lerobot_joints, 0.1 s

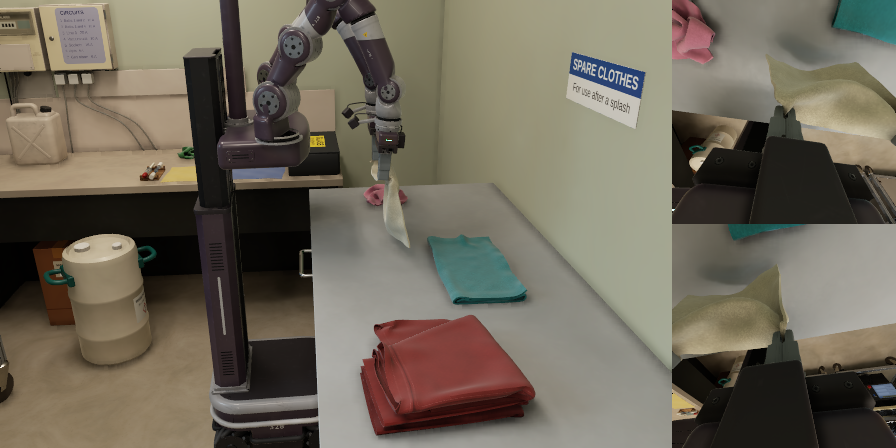R joints 23 28 -3 132 0 28 -19, 331 -307 1048, -7 3 -100, -7 -100 -3, 4. L joints -48 39 -2 105 -1 38 44, 344 -120 1047, 0 1 -100, -6 -100 -1, 4. Torso joints 812. Base. Camera 79 -1796 1534, 8 92 -38, 100 -9 -2
{"right_j1.pos": 23.3, "right_j2.pos": 27.8, "right_j3.pos": -3.3, "right_j4.pos": 132.0, "right_j5.pos": -0.3, "right_j6.pos": 28.0, "right_j7.pos": -19.1, "right_grip.pos": 5, "left_j1.pos": -47.6, "left_j2.pos": 39.4, "left_j3.pos": -2.3, "left_j4.pos": 105.1, "left_j5.pos": -0.6, "left_j6.pos": 37.8, "left_j7.pos": 44.5, "left_grip.pos": 4, "t1.pos": 812.5, "forward.pos": 0.0, "left.pos": 0.0, "turn_left.pos": 0.0}

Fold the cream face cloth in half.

{"right_j1.pos": 24.6, "right_j2.pos": 25.2, "right_j3.pos": -5.1, "right_j4.pos": 131.0, "right_j5.pos": -0.5, "right_j6.pos": 34.9, "right_j7.pos": -21.5, "right_grip.pos": 3, "left_j1.pos": -49.0, "left_j2.pos": 37.1, "left_j3.pos": -3.6, "left_j4.pos": 104.6, "left_j5.pos": -0.3, "left_j6.pos": 42.4, "left_j7.pos": 46.5, "left_grip.pos": 4, "t1.pos": 812.4, "forward.pos": 0.0, "left.pos": 0.1, "turn_left.pos": 0.0}
